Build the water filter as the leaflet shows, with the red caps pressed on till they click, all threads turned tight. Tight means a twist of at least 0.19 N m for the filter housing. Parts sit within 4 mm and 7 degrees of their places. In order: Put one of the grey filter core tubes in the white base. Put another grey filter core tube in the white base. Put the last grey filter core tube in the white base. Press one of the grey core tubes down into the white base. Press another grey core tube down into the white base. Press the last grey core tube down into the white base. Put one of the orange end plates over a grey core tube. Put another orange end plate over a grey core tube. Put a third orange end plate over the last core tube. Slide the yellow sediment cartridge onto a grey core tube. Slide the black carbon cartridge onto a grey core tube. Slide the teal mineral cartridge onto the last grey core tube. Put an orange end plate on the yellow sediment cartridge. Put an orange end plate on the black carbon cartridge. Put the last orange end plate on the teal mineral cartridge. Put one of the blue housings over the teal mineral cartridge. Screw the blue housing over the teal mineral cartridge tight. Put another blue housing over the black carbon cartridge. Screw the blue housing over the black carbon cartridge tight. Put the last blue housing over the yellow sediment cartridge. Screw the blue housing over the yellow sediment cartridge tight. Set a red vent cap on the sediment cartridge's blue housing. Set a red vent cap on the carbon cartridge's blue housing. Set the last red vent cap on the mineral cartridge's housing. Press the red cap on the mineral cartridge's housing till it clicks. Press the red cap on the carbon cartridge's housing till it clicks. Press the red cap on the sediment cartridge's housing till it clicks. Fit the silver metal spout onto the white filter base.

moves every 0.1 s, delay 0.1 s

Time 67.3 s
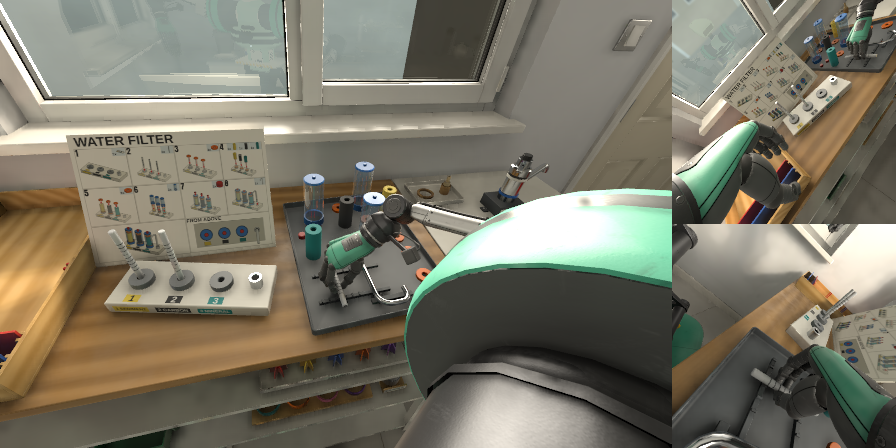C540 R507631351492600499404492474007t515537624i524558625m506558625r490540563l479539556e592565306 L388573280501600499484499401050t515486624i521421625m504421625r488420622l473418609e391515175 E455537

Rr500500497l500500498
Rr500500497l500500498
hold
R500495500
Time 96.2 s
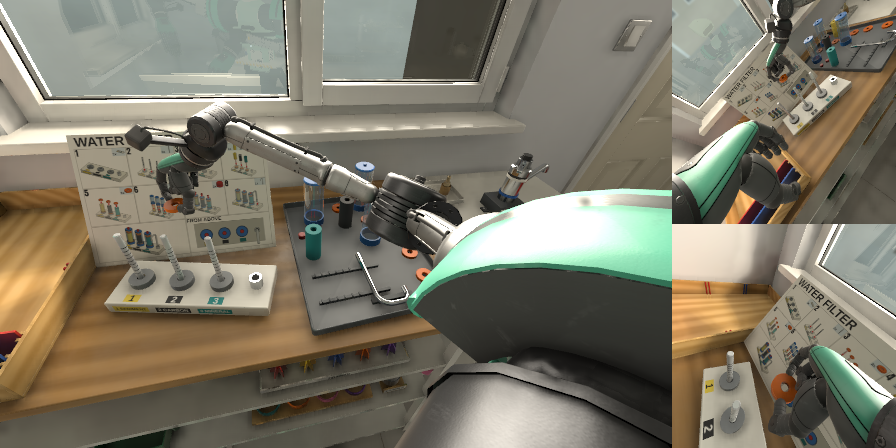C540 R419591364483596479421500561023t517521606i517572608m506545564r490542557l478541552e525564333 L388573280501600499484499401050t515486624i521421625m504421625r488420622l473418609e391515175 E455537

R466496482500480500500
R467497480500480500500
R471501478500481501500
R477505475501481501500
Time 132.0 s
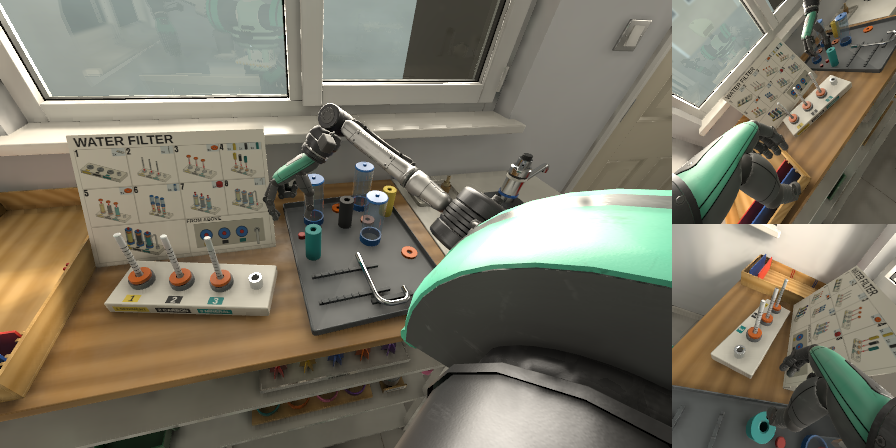C540 R480600379506597477400506502055t515514625i523583626m506583625r490540566l479539560e555568331 L388573280501600499484499401050t515486624i521421625m504421625r488420622l473418609e390515175 E455537

R546483532504518499500t500506499i500498499m500496499r500500499l500500499
R547485532504519498500t499500500i500498500m500498500r499500500l501500500e528480495
R547486533505519498500t500507499i500496499m500495499r500500499l500500499
R547488534505518499500t500497500i500499500m500500501r500500501l500500501
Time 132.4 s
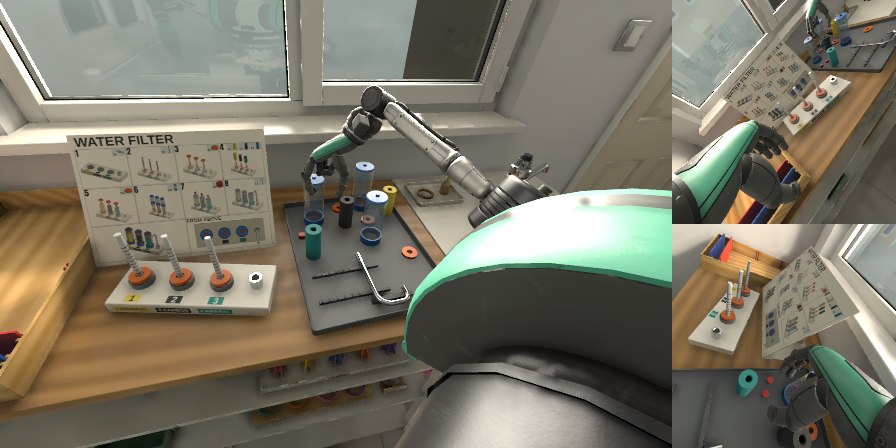C540 R499593392502598482404507528049t515516624i523581625m506580625r490540566l479539559e568561329 L388573280501600499484499401050t515486624i521421625m504421625r488420622l473418609e391515175 E455537

R547490534505518499500m500501500
R547491534504518498500
R547492535505518498500
R547495535505518499500l500500499
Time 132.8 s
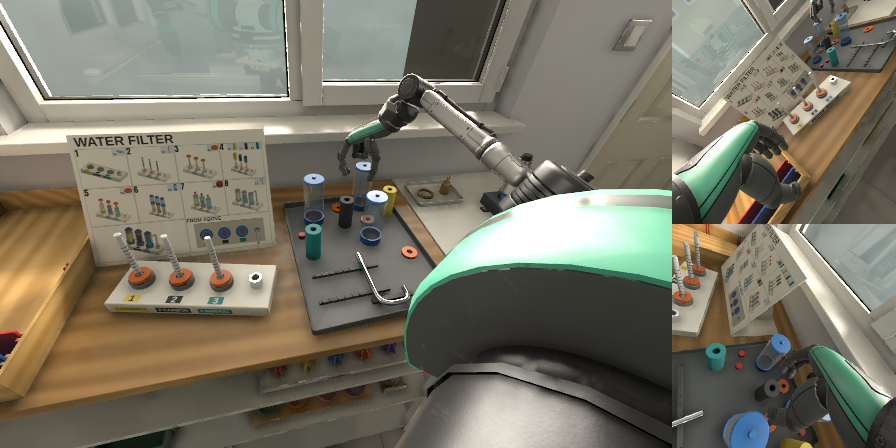C540 R519588406499599488415506553051t515514624i523580625m506580625r490540566l478539560e574554327 L388573280501600499484499401050t515486624i521421625m504421625r488420622l473418609e391515175 E455537

R547500535505519499500
R545507534505518499500
R540517531505518498500
R527531521504517498500
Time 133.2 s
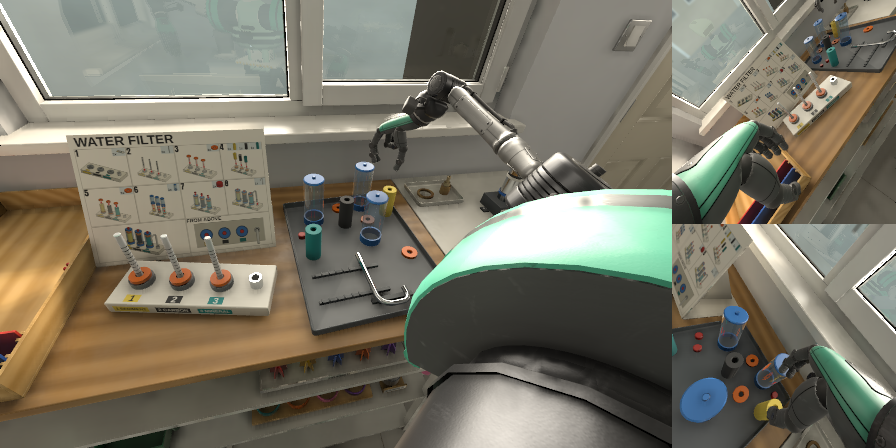C540 R538588421498600495432503573052t515514624i523580625m506580625r490540566l478539559e575552327 L388573280501600499484499401050t515486624i521421625m504421625r488420622l473418609e391515175 E455537

R513541510504515498500
R501539501503512499500e512504491
R496530497503508499500
R496516497
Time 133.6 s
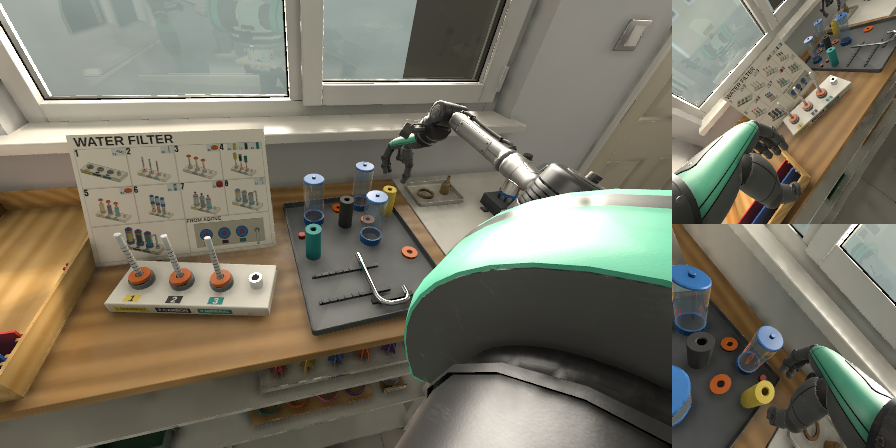C540 R545602426499600499449500586052t515514624i523580625m506580625r490540566l478539559e577555325 L388573280501600499484499401050t515486624i521421625m504421625r488420622l473418609e391515175 E455537

R498506498500501500500
R499500500
hold
hold
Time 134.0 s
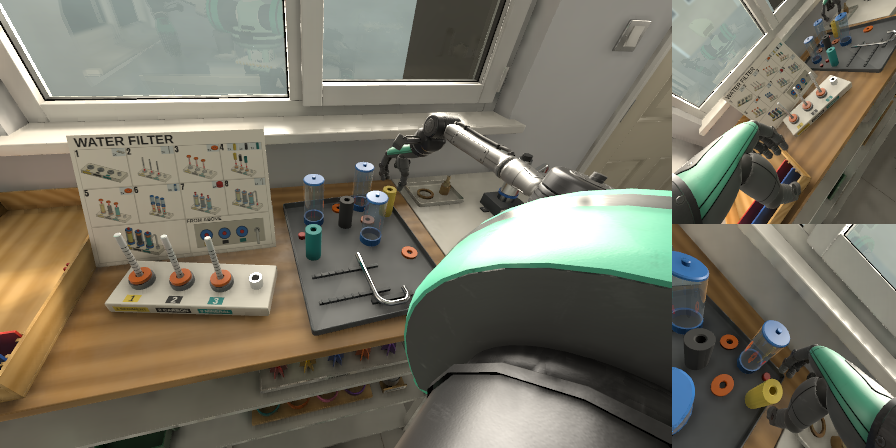C540 R544606426499600501452499588052t515514624i523580625m506580625r490540566l478539559e578555324 L388573280501600499484499401050t515486624i521421625m504421625r488420622l473418609e391515175 E455537

R499508500
R498518500
R498526500
R500527500
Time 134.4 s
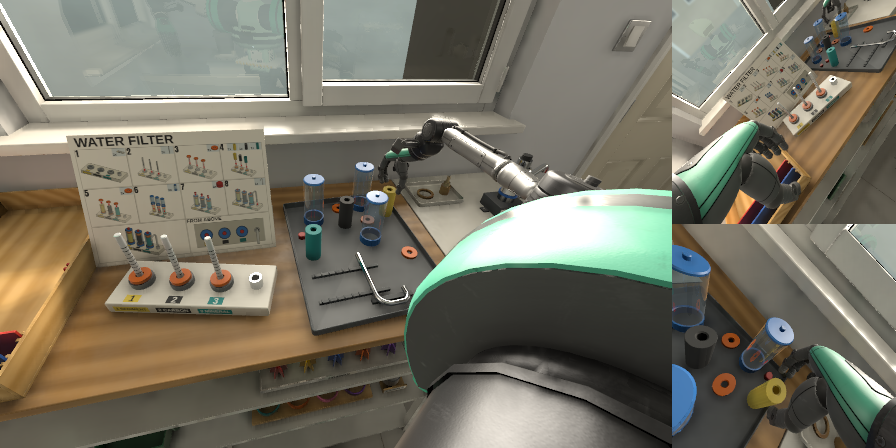C540 R544610426499600500452499588052t515514624i523580625m506580625r490540566l478539559e577557324 L388573280501600499484499401050t515486624i521421625m504421625r488420622l473418609e391515175 E455537

R500522500
R501514500
R500505500
R500501500501500499500
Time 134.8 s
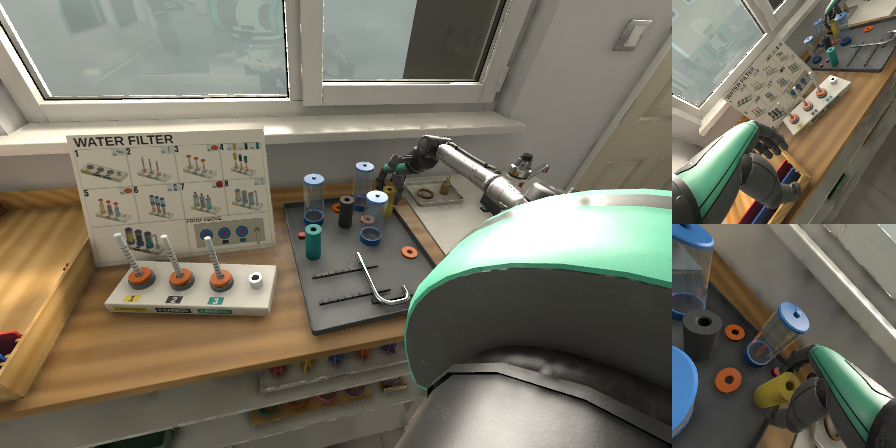C540 R544619426499600500452499588052t515514624i523580625m506580625r490540566l478539559e575561324 L388573280501600499484499401050t515486624i521421625m504421625r488420622l473418609e391515175 E455537

hold
Rt500503500i500498500m500498500
Rt500509500i500492500m500492500
Rt500512500i500488500m500488500
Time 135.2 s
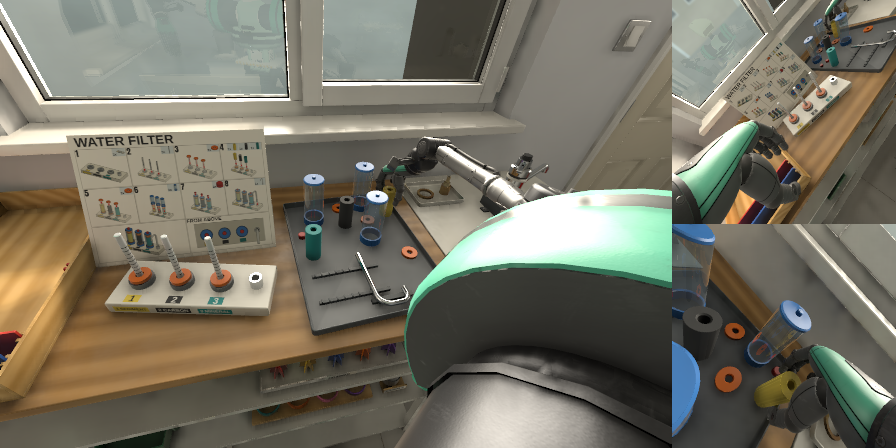C540 R544619426500600501452499588051t515514624i523579625m506580625r490540566l478539559e575561324 L388573280501600499484499401050t515486624i521421625m504421625r488420622l473418609e391515175 E455537

Rt500511500i500488500m500488500
Rt500502500i500499500m500499500r500500499
Rt501516496i499495498m500495497r500500498l501500499
Rt503530490i499489496m500489495r500500497l501500497
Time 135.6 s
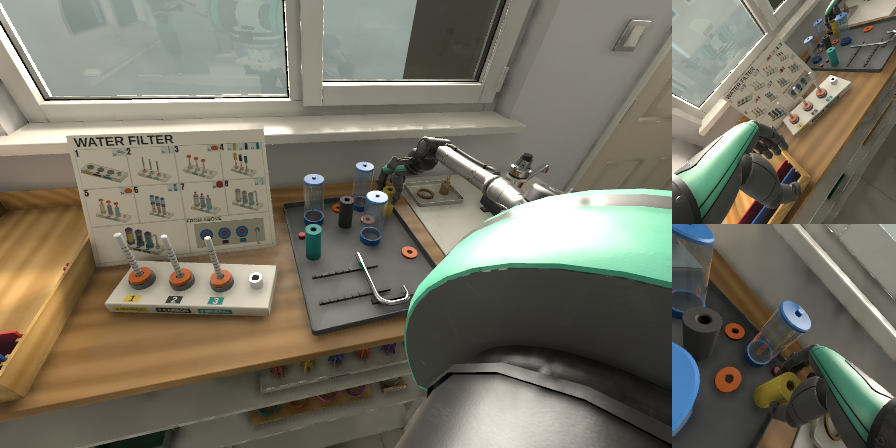C540 R544619426500600501452499588035t515521625i524570626m506571626r490540566l478539559e575561324 L388573280501600499484499401050t515486624i521421625m504421625r488420622l473418609e391515175 E455537

Rt503534487i498484495m499484494r500500497
Rt503532488r500500497l501500497
Rt503533487i498481494m500481493r500500497
Rr500500497l501501498
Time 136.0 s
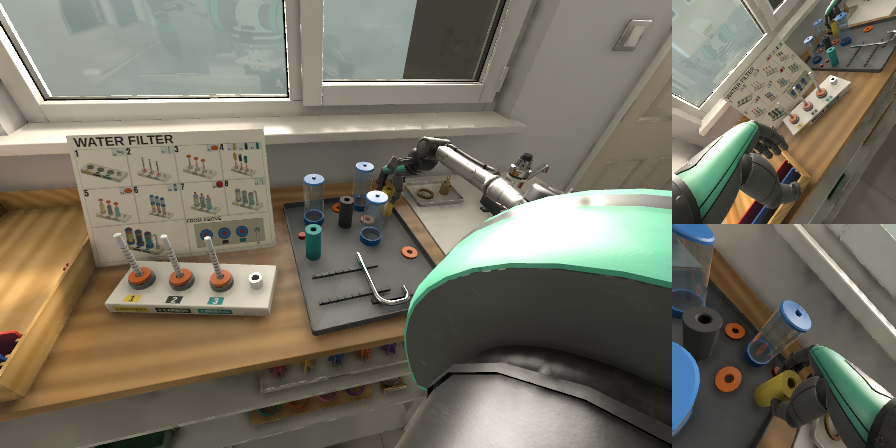C540 R544619426500600501452499588031t516525624i524571625m505571625r490540563l479539556e575561324 L388573280501600499484499401050t515486624i521421625m504421625r488420622l473418609e391515175 E455537

Ri498481495r500500497l500500498
hold
R500499499t503534487r500501497l500500498
R500492499
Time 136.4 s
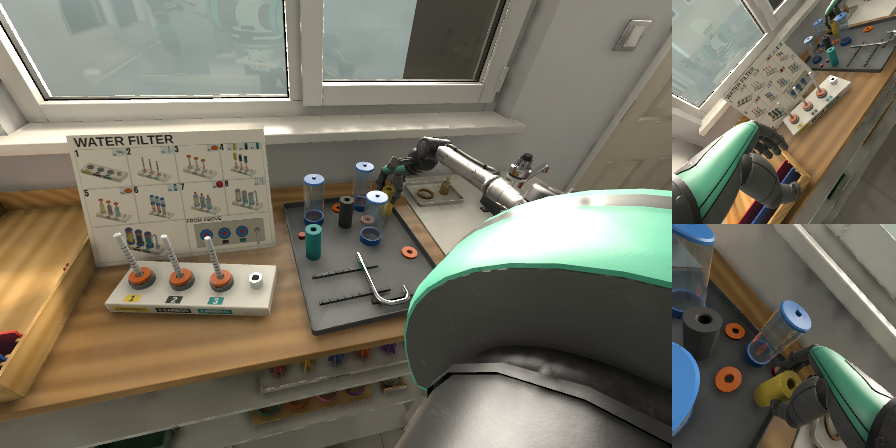C540 R544619426500600501452499588031t515525624i525570625m507571625r491540559l479539554e575561324 L388573280501600499484499401050t515486624i521421625m504421625r488420622l473418609e391515175 E455537

R501482500500499500500
R502471503500496500500t504534487r499501499l500501499
R504463506500491500500
R503455508500488500500
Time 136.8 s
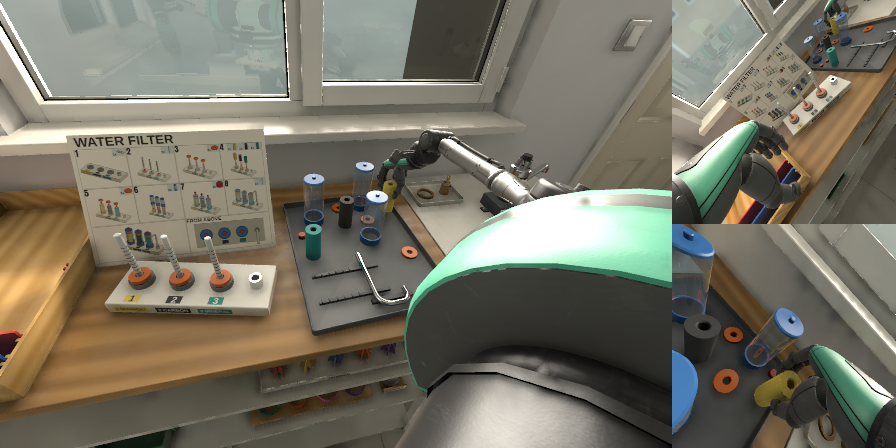C540 R544613426500600501450499587031t515525624i525570625m507571625r490541557l479540552e576559324 L388573280501600499484499401050t515486624i521421625m504421625r488420622l473418609e391515175 E455537

R502449508499486500500r500501499l500501499
R500445507499485500500
R497444506500485500500
R490444503500485500500
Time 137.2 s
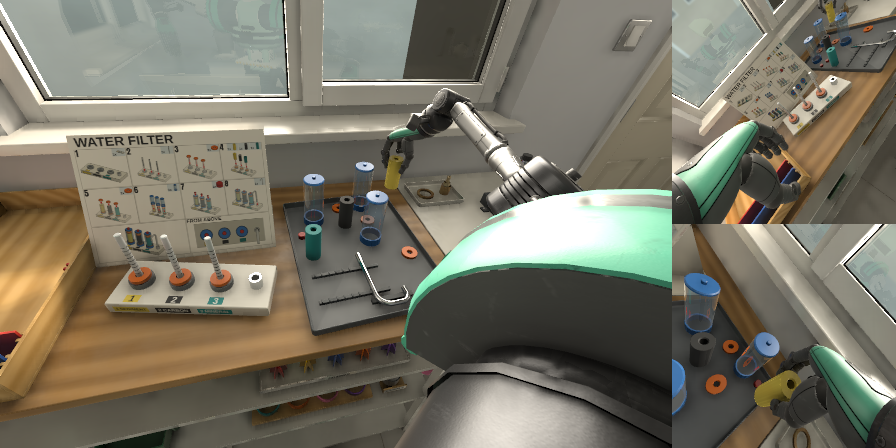C540 R545593430500600501435500576031t515525624i525570625m507571625r490542556l478541551e569554330 L388573280500600499484499401050t515486624i521421625m504421625r488420622l473418609e391515175 E455537

R483445499500485500500
R471452492500484500500
R461463485500484500500
R453481478500484500500
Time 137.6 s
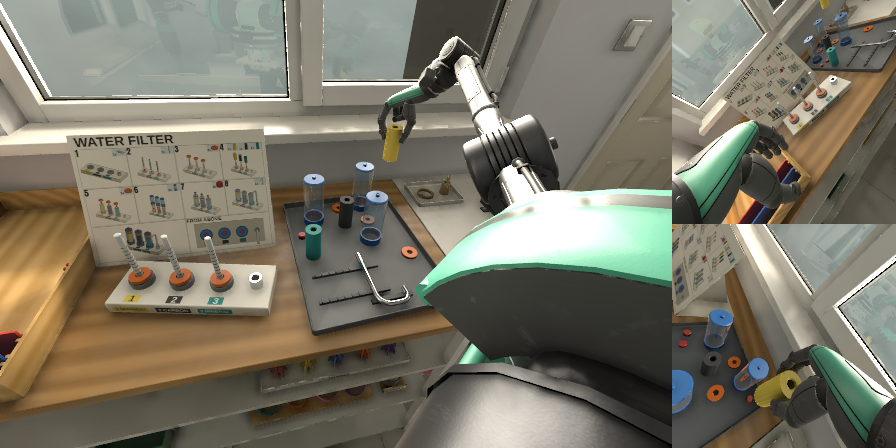C540 R538572429500600500420500559031t515525624i525570625m507571625r490542556l478541551e558543336 L388573280500600499484499401050t515486624i521421625m504421625r488420622l473418609e391515175 E455537

R451497474500484500500
R451510471500484501500
R451515471500484501500t505534487
R451517470499485501500
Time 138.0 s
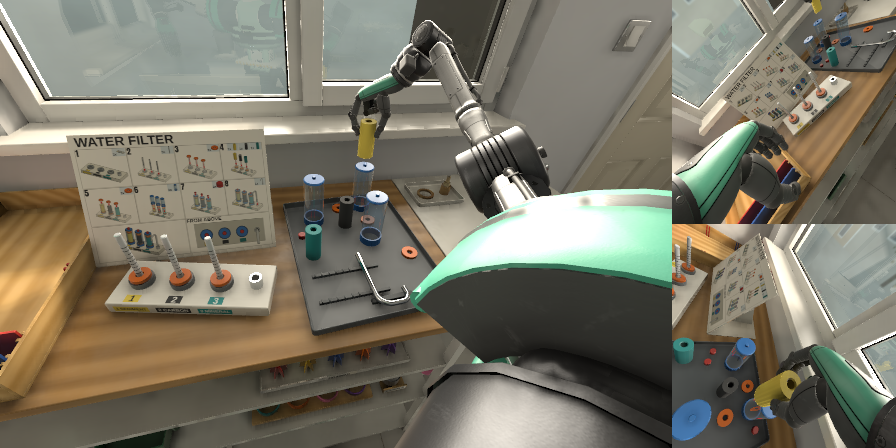C540 R519569419500600501408500540031t515525624i525570625m507571625r490542556l478541551e558549336 L388573280501600499484499401050t515486624i521421625m504421625r488420622l473418609e391515175 E455537

R451516470499485501500
R451514470499484501500
R451512470499484500500
R451510470499484500500
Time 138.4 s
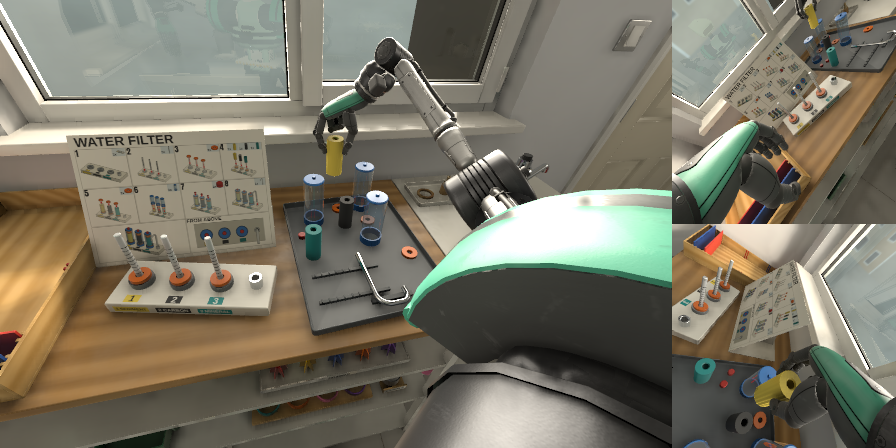C540 R499575407500600501402500519031t517524624i525570625m507570625r490542556l478541551e555557335 L388573280501600499484499401050t515486624i521421625m504421625r488420622l473418609e391515175 E455537

R451508470500484501500e481508502
R450505470500484501500e479506502
R450504470500485500500
R450502470500485500500
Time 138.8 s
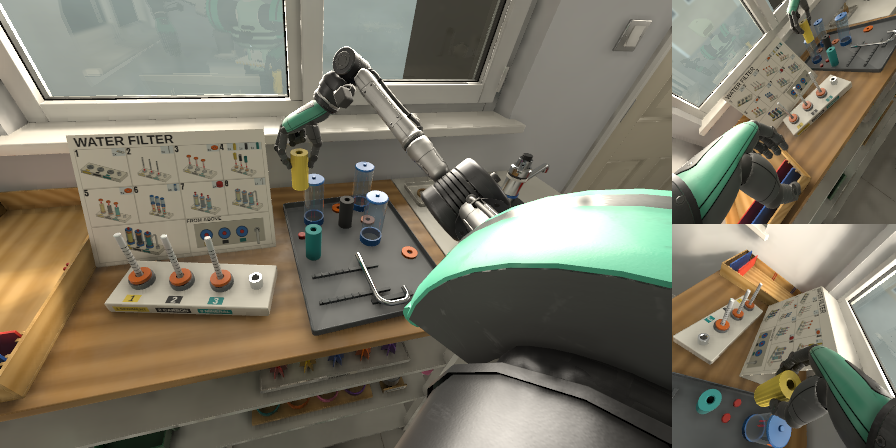C540 R479579395500600501400500496031t517524624i525570625m507570625r490542556l478541551e547560335 L388573280500600499484499401050t515486624i521421625m504421625r488420622l473418609e391515175 E455537

R450499470499484501500
R450498470499484501500
R451496470500484500500
R451494470500485500500
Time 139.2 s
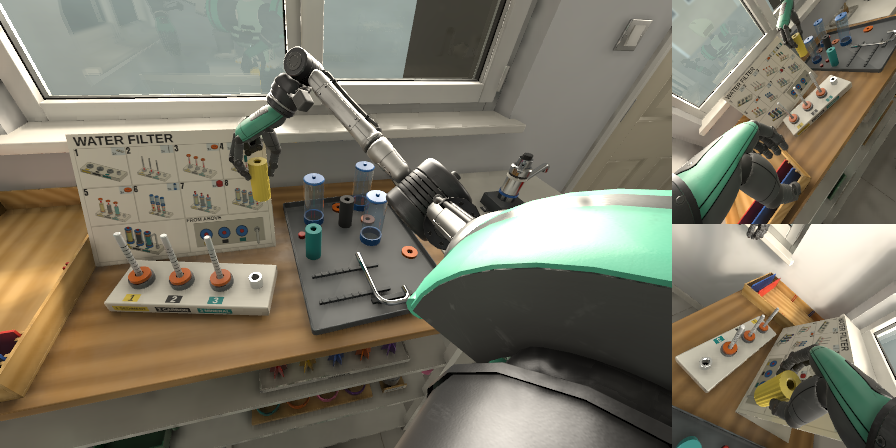C540 R458579383499600500404499473031t517524624i525570625m507570625r490542556l478541551e533561336 L388573280501600499484499401050t515486624i521421625m504421625r488420622l473418609e391515175 E455537

R451492470500485501500
R451492470500488501500
R451492471500491500500
R450492471500495500500i496481494m499483494
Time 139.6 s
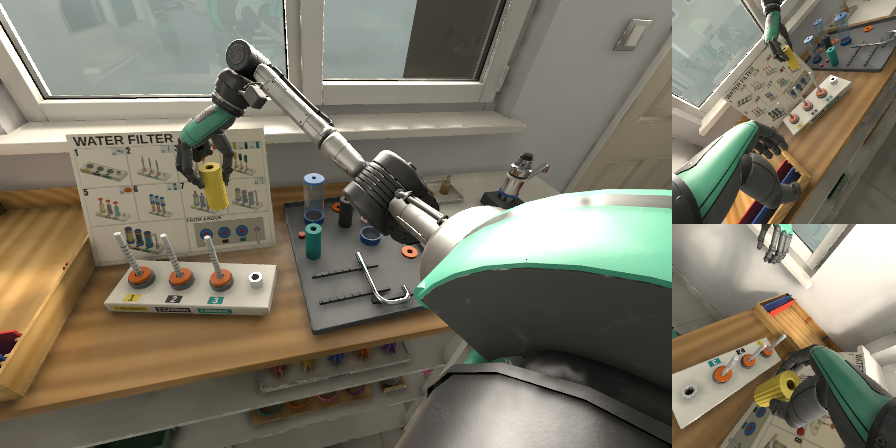C540 R438576370499600500411499454031t517524624i525570625m507570625r490542556l478541551e517557334 L388573280500600499484499401050t515486624i521421625m504421625r488420622l473418609e391515175 E455537

R450493470
R450494470
R451495470
R454497472
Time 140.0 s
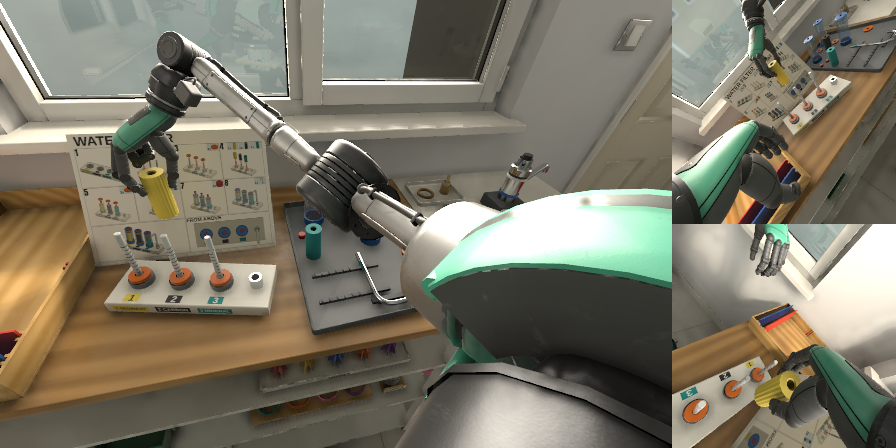C540 R417574358500600500413500450031t517524624i523570625m506570625r490542556l478541551e501552328 L388573280501600499484499401050t515486624i521421625m504421625r488420622l473418609e391515175 E455537

R460501476
R473507483
R486511491
R496510498
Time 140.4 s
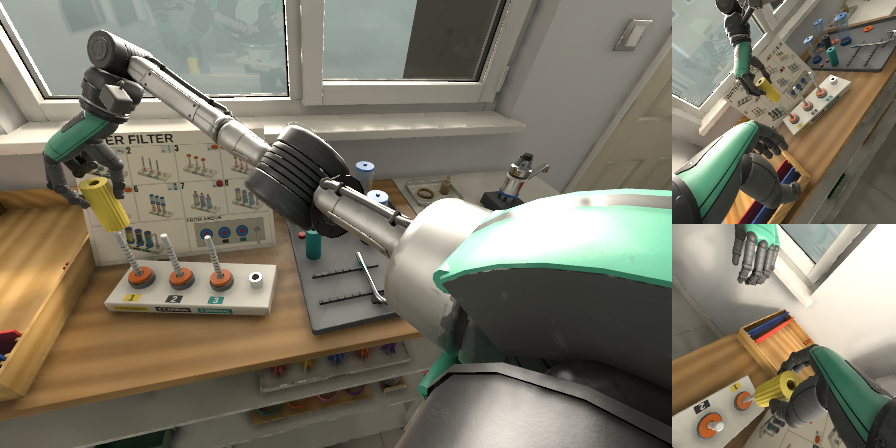C540 R401574348500600500413500450031t517524624i523570625m506570625r490542556l478541551e489546321 L388573280501600499484499401050t515486624i521421625m504421625r488420622l473418609e391515175 E455537

Rt502535486
hold
hold
hold
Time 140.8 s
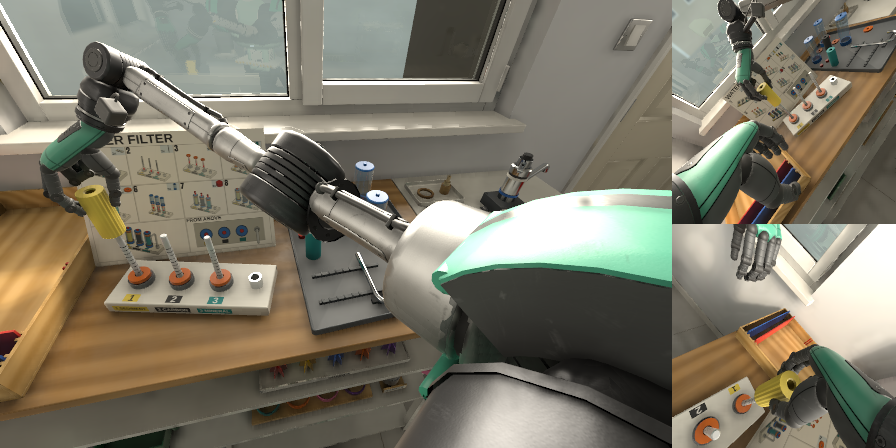C540 R400577347500600500413500450031t517524624i523570625m506570625r490542556l478541551e488547320 L388573280501600499484499401050t515486624i521421625m504421625r488420622l473418609e391515175 E455537

hold
R500504501
R500509503
R500513501
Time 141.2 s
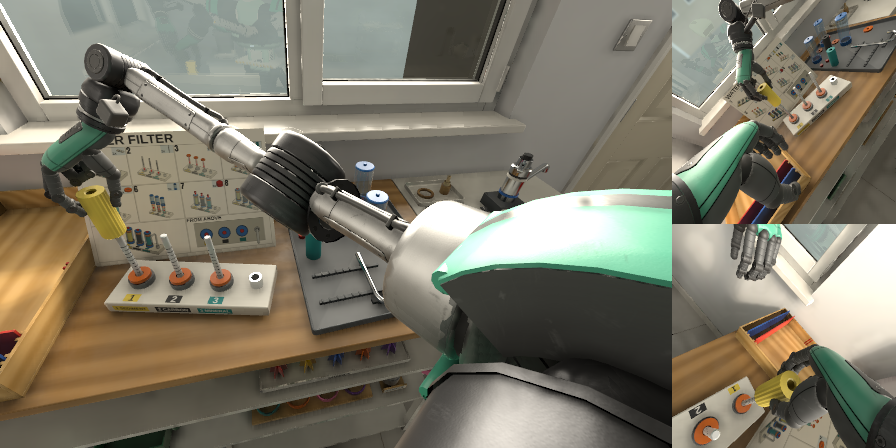C540 R399578348499600500413500450031t516524624i523570625m506570625r490542556l478541551e488547320 L388573280501600499484499401050t515486624i521421625m504421625r488420622l473418609e391515175 E455537

R500514499t502534487
R501518498
R502523499
R501529500
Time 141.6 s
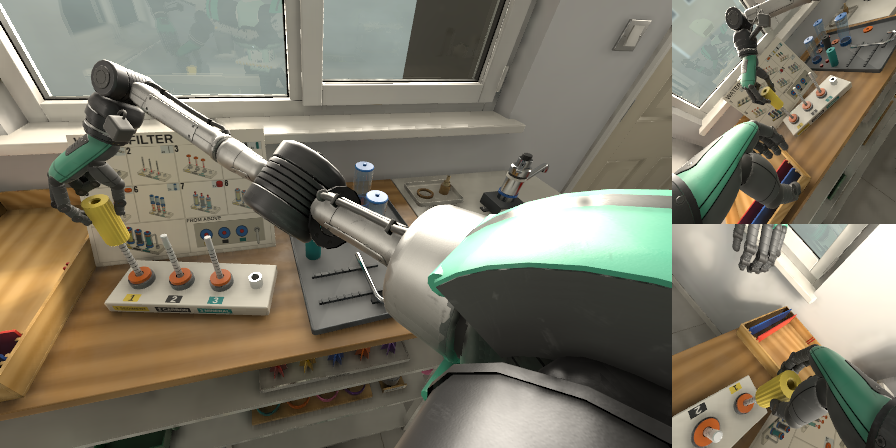C540 R399583348499600500413499450031t516524624i523570625m506570625r490542556l478541551e488550320 L388573280500600499484499401050t515486624i521421625m504421625r488420622l473418609e390515175 E455537

R501532501500500499500
R500534501
R501534501
R501534500
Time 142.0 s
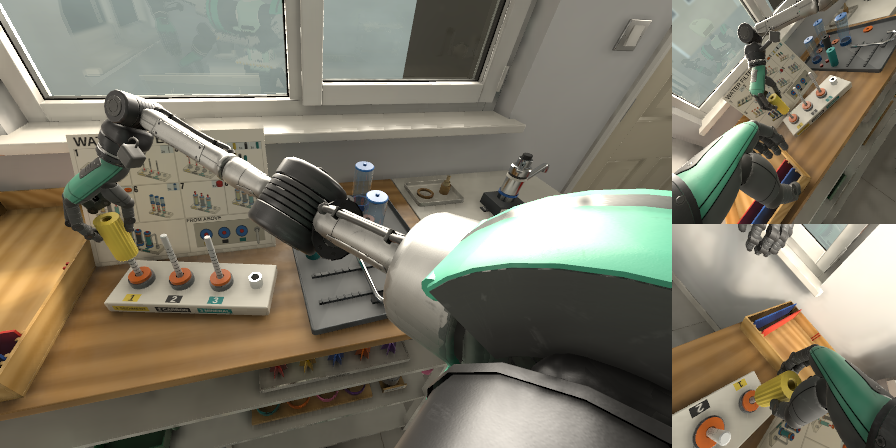C540 R399593348499600500413499450031t516524624i523570625m506570625r490542556l478541551e489554320 L388573280501600499484499401050t515486624i521421625m504421625r488420622l473418609e390515175 E455537

R501533501
R501531501
R500528501
R501524501
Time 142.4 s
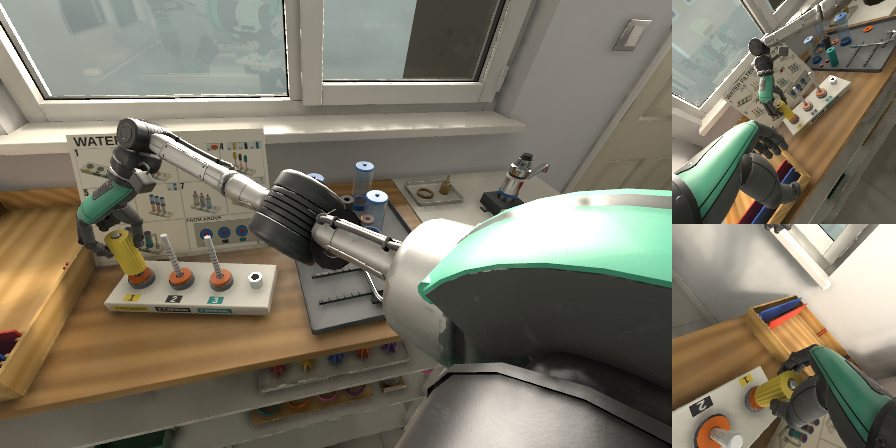C540 R399604348499600500413499450031t516524624i523570625m506570625r490542556l478541551e489558318 L388573280500600499484499401050t515486624i521421625m504421625r488420622l473418609e390515175 E455537

R501518501
R501512500
hold
hold
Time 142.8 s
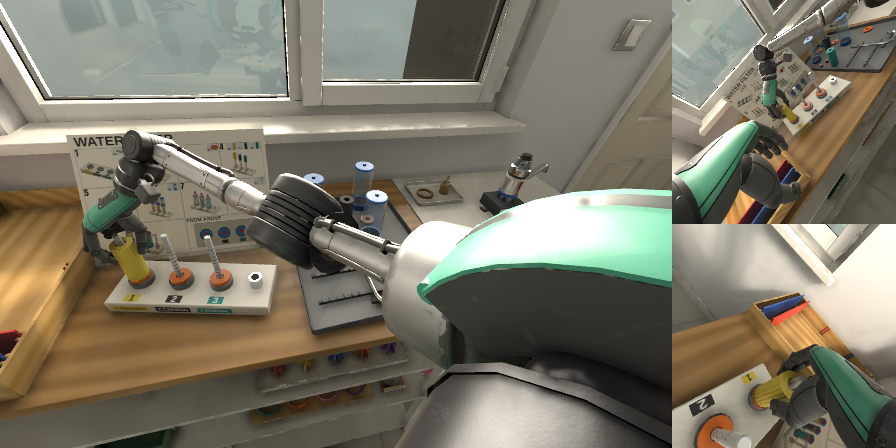C540 R399607348499600500413499450031t515524624i523570625m506570625r490542556l478541551e488559317 L388573280500600499484499401050t515486624i521421625m504421625r488420622l473418609e390515175 E455537

hold
R501507500t500518495i499491498m500491498
R501504500t500501500i500500501m500499500
R501501500500500500500t500499500i500501500m500501500e504501503
R501499500t500499500i500502500m500502500e505500503
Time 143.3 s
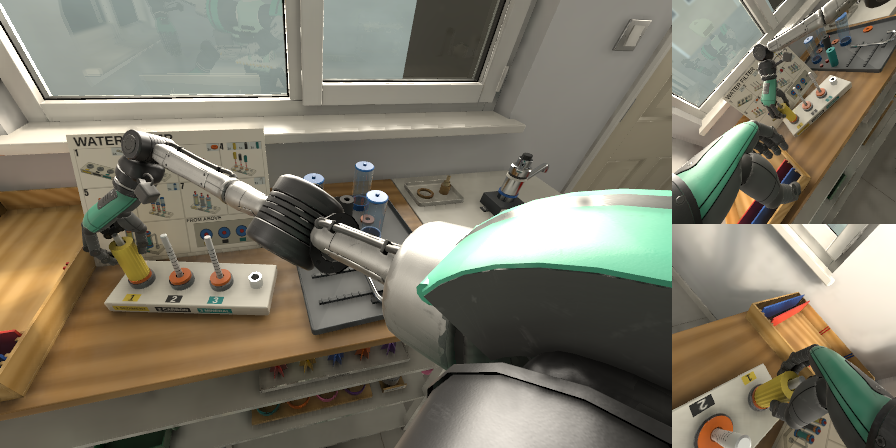C540 R399607348499600500413499450034t515522624i523571626m506571625r490542556l478541551e489559317 L388573280501600499484499401050t515486624i521421625m504421625r488420622l473418609e391515175 E455537

R501498500t500499500i500502500m500502500e503500502
R500498499t500498500i500502500m500502500
R500498499t500493500i500506500m500506500r500500503l500500502
R500496500t500495500r500499504l500499503
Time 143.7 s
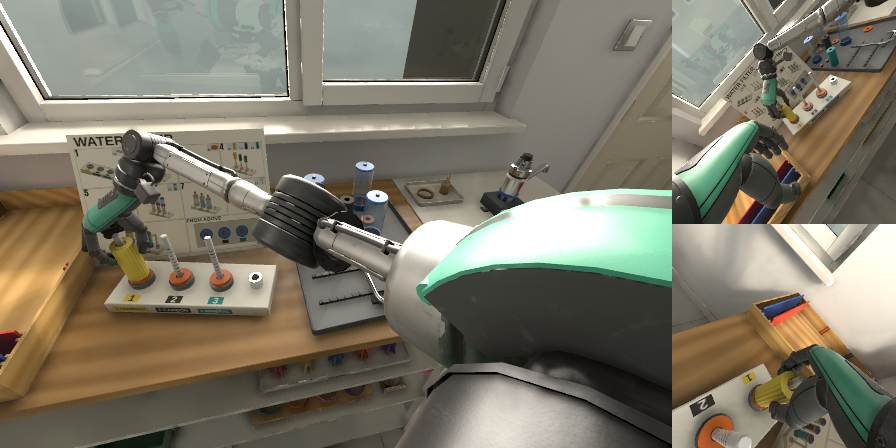C540 R399607347499600500413499450039t515520624i523574625m506574625r490542556l478541551e490559318 L388573280501600499484499401050t515486624i521421625m504421625r488420622l473418609e391515175 E455537

R500488501i500502500m501503500r500497504l501498506
R500477501t500498500i500501500m501501500r500499505l500499503
R500465501t500497500i500502500m500501500r500499505
R502459501500501500500r500500504l500500502
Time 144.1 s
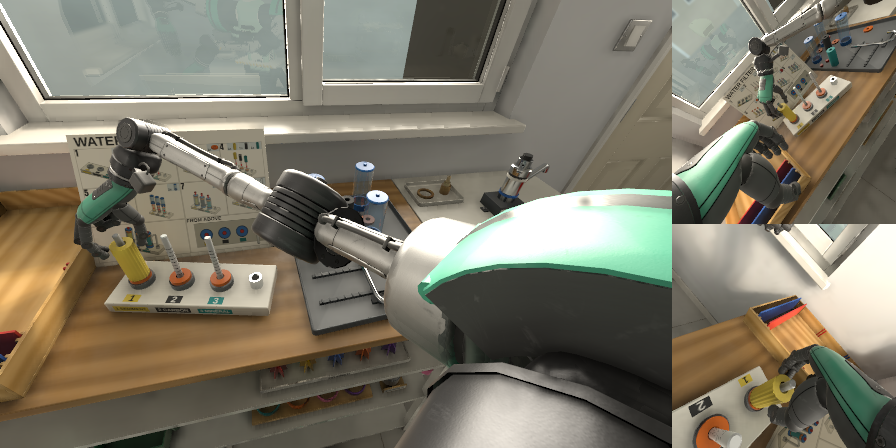C540 R399601348499600501413499450048t515516624i523578625m507579625r490540562l478540556e490558319 L388573280501600499484499401050t515486624i521421625m504421625r488420622l473418609e391515175 E455537

R509458505500507500500t500499500m500501500
R518463510500514500500r500500502
R531473517500518500500r500500501l500500502
R541482522499519500500
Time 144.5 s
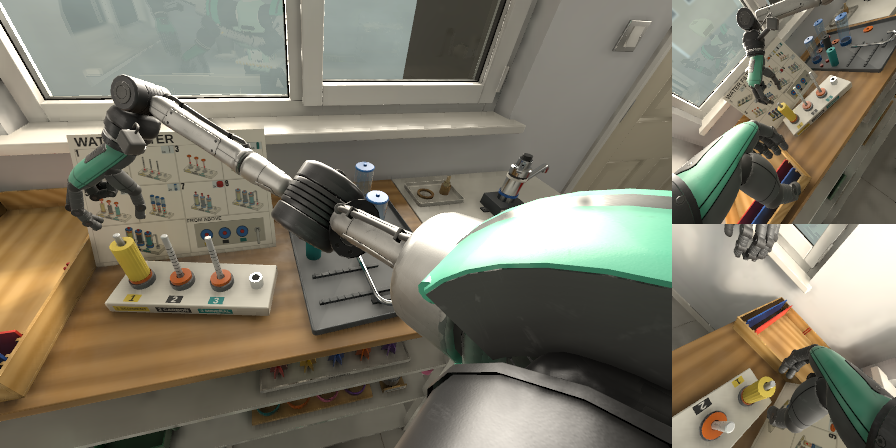C540 R404584351498600501408499462051t515514624i523580625m506580625r490540566l478540558e496557324 L388573280501600499484499401050t515486624i521421625m504421625r488420622l473418609e391515175 E455537

R546491525499519500500e547516518
R546496525499519499500l501499501e547513515
R546500525500519499500
R546502525500520499500
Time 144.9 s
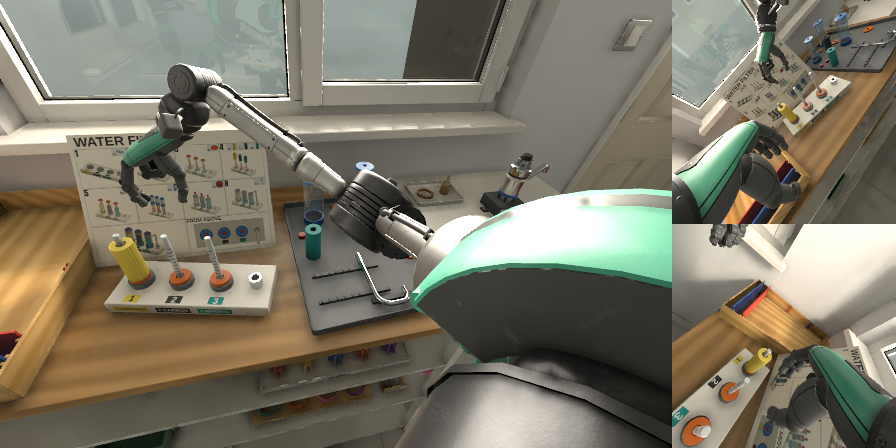C540 R423581361499600501401499489051t515514624i523580625m506580625r490540566l479539560e514563331 L388573280501600499484499401050t515486624i521421625m504421625r488420622l473418609e391515175 E455537

R546502525500520500500
R547503525499519500500
R547503526499519500500
R546503526500520499500
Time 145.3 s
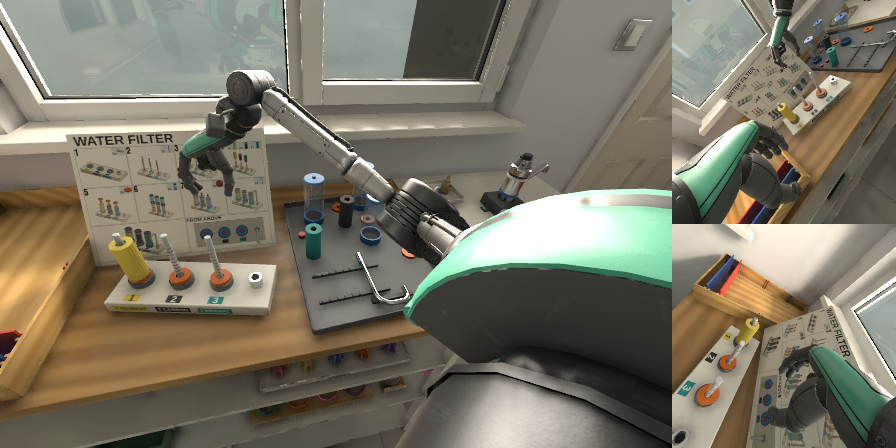C540 R442582371499600501401498517051t515514624i523580625m506580625r490540566l479539560e532568333 L388573280501600499484499401050t515486624i521421625m504421625r488420622l473418609e391515175 E455537

R546503525500520499500
R546503525500519500500
R546503525500519500500
R547503525500520499500
